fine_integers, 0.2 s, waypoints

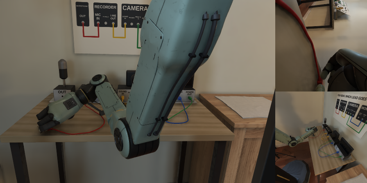R 597 -207 807, 76 13 -64, -8 99 11, 4, tips 22 39 129, 24 73 130, 7 52 89, -13 49 80. Base. Camera 60 289 1163, 32 -90 -30, -94 -34 3
59748,-20695,80708,-275,22718,1658,437,2236,3881,12896,2427,7271,13045,749,5184,8917,-1345,4866,7985,0,0,0

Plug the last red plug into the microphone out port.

59817,-20843,81997,-175,22716,1613,146,2227,3934,12889,2427,6771,13045,742,5235,8887,-1340,4860,7924,-5,0,0
